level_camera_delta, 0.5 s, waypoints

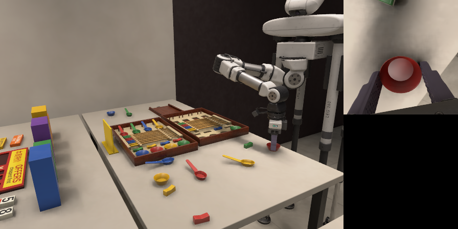R 424 468 1006, 0 100 0, 37 -1 93, 56. Base. Camera 492, -1 30 95, 100 4 0

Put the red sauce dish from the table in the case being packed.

R490463507500500500490 B500500500
